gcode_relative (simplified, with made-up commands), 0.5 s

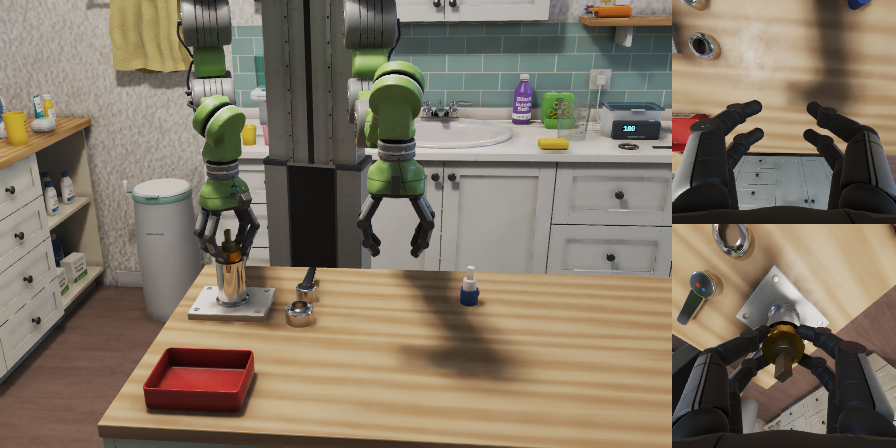R 484 25 124, 0 -1 -100, 83 -56 0, 27, tips 19 -22 145, 18 21 146, -18 22 145, -18 -23 146. L 547 367 199, 0 0 -100, -20 98 0, 49, tips 18 33 147, 18 -33 147, -18 -33 147, -18 33 147. Base. Camera 1562 591 633, -89 -29 -36, -30 95 -2

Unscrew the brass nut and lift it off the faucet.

T1 G91 G1 X-0.8 Y-0.8 Z0.1 A-0.1 B0.1 C8.5 S35.4
T1 M100 (thumb) 1.4 -32.2 13.4
T1 M100 (index) -1.0 45.9 23.7
T1 M100 (middle) -1.0 43.5 20.7
T1 M100 (ring) -1.0 -45.5 22.6
T2 G91 G1 X0.0 Y0.0 Z0.0 A0.0 B0.0 C0.0 S49.6
